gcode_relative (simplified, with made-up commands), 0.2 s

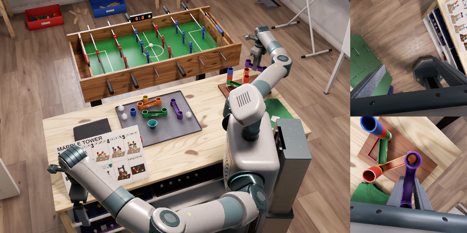R -144 -916 176, 0 0 -100, -62 -78 0, 24. L 628 271 500, 0 0 -100, 0 -100 0, 128. Base. Camera 295 916 1610, 3 -70 -72, -100 -3 -2

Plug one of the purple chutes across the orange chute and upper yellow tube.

T1 G91 G1 X-0.1 Y0.1 Z-0.6 A0.0 B0.0 C0.0 S0.0
